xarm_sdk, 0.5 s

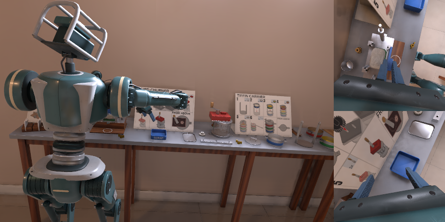R 453 -321 125, 33 -41 -85, -77 -63 1, 88. L 497 -48 170, 1 -35 -94, -100 -2 -1, 13. Base. Camera -921 -374 690, 94 -4 -35, -1 -100 8
right.set_servo_cartesian([452.5, -321.0, 125.1, 179.6, -31.7, -50.6])
right.set_gripper_position(678)
left.set_servo_cartesian([496.9, -47.9, 170.2, -179.5, -20.2, -89.1])
left.set_gripper_position(97)
base.move(0.0, 0.0, 0.0)

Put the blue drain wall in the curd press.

right.set_servo_cartesian([452.5, -320.9, 125.1, 179.6, -31.7, -50.6])
left.set_servo_cartesian([498.1, -48.3, 157.1, -179.8, -19.8, -89.5])
left.set_gripper_position(59)
base.move(0.0, -0.2, 0.0)
